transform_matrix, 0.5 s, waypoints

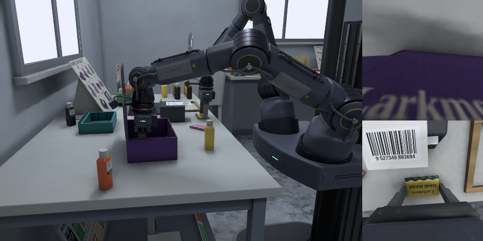R 321 -375 14, 6 0 -100, -8 -100 0, 84. L 634 49 24, 7 0 -100, -1 -100 0, 49. Base. Camera 663 909 353, -17 -95 -27, -98 18 0
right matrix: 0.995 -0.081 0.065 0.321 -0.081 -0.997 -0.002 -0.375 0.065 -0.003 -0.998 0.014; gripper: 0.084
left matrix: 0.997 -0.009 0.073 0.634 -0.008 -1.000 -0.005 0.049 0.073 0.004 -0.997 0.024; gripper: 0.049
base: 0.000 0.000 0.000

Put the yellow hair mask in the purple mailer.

right matrix: 0.995 -0.082 0.064 0.321 -0.082 -0.997 -0.002 -0.375 0.064 -0.003 -0.998 0.014; gripper: 0.076
left matrix: 0.997 -0.008 0.072 0.634 -0.008 -1.000 -0.001 0.049 0.072 0.000 -0.997 0.018; gripper: 0.064
